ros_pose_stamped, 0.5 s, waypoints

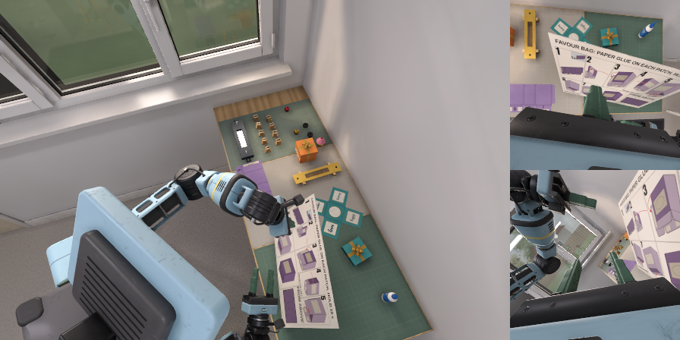R 389 -18 221, 67 72 17, 64 -45 -62, 52. L 543 38 316, 38 -23 -90, -51 -86 1, 0. Base. Camera 344 -130 1142, 23 43 -87, 82 -57 -6
right_pose: {position: {x: 0.3890, y: -0.0180, z: 0.2205}, orientation: {x: -0.642, y: -0.046, z: -0.559, w: 0.523}}
right_gripper: {position: 0.0522}
left_pose: {position: {x: 0.5433, y: 0.0380, z: 0.3158}, orientation: {x: 0.940, y: -0.254, z: 0.217, w: 0.062}}
left_gripper: {position: 0.0000}
base: {forward: 0.0000, left: 0.0000, turn_left: 0.000}

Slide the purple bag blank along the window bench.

right_pose: {position: {x: 0.3889, y: -0.0168, z: 0.2206}, orientation: {x: -0.643, y: -0.046, z: -0.558, w: 0.522}}
left_pose: {position: {x: 0.5433, y: 0.0393, z: 0.3158}, orientation: {x: 0.940, y: -0.254, z: 0.217, w: 0.063}}
left_gripper: {position: 0.0005}
base: {forward: -0.0006, left: 0.0367, turn_left: -0.028}
